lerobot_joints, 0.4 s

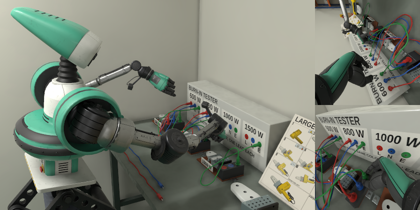R joints 65 5 -51 44 74 -47 20, 662 69 865, -20 64 -74, 97 21 -9, 10, tips 15 29 125, 15 65 125, 6 44 75, -10 40 66, -21 39 59. L joints 43 59 -22 99 84 -57 -91, 612 303 1022, 79 12 -60, -5 99 13, 14, tips 15 -27 124, 15 -67 125, 6 -44 74, -10 -41 66, -21 -39 60. Torso joints 252. Base. Camera -211 -1137 1559, 43 84 -34, 89 -46 -2
{"right_j1.pos": 65.5, "right_j2.pos": 5.4, "right_j3.pos": -50.9, "right_j4.pos": 44.4, "right_j5.pos": 73.7, "right_j6.pos": -46.8, "right_j7.pos": 20.2, "right_grip.pos": 11, "right_thumb_x.pos": 15.2, "right_thumb_y.pos": 28.9, "right_thumb_z.pos": 124.6, "right_index_x.pos": 15.3, "right_index_y.pos": 64.7, "right_index_z.pos": 125.1, "right_middle_x.pos": 6.2, "right_middle_y.pos": 43.6, "right_middle_z.pos": 74.6, "right_ring_x.pos": -10.1, "right_ring_y.pos": 39.8, "right_ring_z.pos": 66.5, "right_little_x.pos": -21.4, "right_little_y.pos": 38.7, "right_little_z.pos": 59.3, "left_j1.pos": 43.3, "left_j2.pos": 59.0, "left_j3.pos": -22.3, "left_j4.pos": 99.0, "left_j5.pos": 83.8, "left_j6.pos": -56.7, "left_j7.pos": -91.1, "left_grip.pos": 14, "left_thumb_x.pos": 14.9, "left_thumb_y.pos": -26.5, "left_thumb_z.pos": 124.1, "left_index_x.pos": 15.3, "left_index_y.pos": -66.6, "left_index_z.pos": 125.3, "left_middle_x.pos": 6.1, "left_middle_y.pos": -43.9, "left_middle_z.pos": 74.3, "left_ring_x.pos": -9.7, "left_ring_y.pos": -40.7, "left_ring_z.pos": 65.7, "left_little_x.pos": -21.2, "left_little_y.pos": -39.2, "left_little_z.pos": 59.7, "t1.pos": 252.4, "forward.pos": 0.0, "left.pos": 0.0, "turn_left.pos": 0.0}

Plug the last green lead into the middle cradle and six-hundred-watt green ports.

{"right_j1.pos": 68.2, "right_j2.pos": 7.3, "right_j3.pos": -58.0, "right_j4.pos": 52.6, "right_j5.pos": 60.8, "right_j6.pos": -48.2, "right_j7.pos": 31.1, "right_grip.pos": 9, "right_thumb_x.pos": 15.1, "right_thumb_y.pos": 29.5, "right_thumb_z.pos": 124.6, "right_index_x.pos": 15.3, "right_index_y.pos": 63.7, "right_index_z.pos": 125.2, "right_middle_x.pos": 5.9, "right_middle_y.pos": 44.0, "right_middle_z.pos": 73.9, "right_ring_x.pos": -10.2, "right_ring_y.pos": 40.1, "right_ring_z.pos": 65.8, "right_little_x.pos": -21.1, "right_little_y.pos": 38.7, "right_little_z.pos": 59.3, "left_j1.pos": 43.3, "left_j2.pos": 59.0, "left_j3.pos": -22.3, "left_j4.pos": 99.0, "left_j5.pos": 83.8, "left_j6.pos": -56.7, "left_j7.pos": -91.2, "left_grip.pos": 14, "left_thumb_x.pos": 14.6, "left_thumb_y.pos": -26.2, "left_thumb_z.pos": 124.2, "left_index_x.pos": 15.1, "left_index_y.pos": -66.9, "left_index_z.pos": 125.3, "left_middle_x.pos": 5.7, "left_middle_y.pos": -43.9, "left_middle_z.pos": 73.9, "left_ring_x.pos": -9.8, "left_ring_y.pos": -40.7, "left_ring_z.pos": 65.8, "left_little_x.pos": -21.0, "left_little_y.pos": -39.2, "left_little_z.pos": 59.7, "t1.pos": 252.4, "forward.pos": 0.1, "left.pos": -0.1, "turn_left.pos": 0.0}
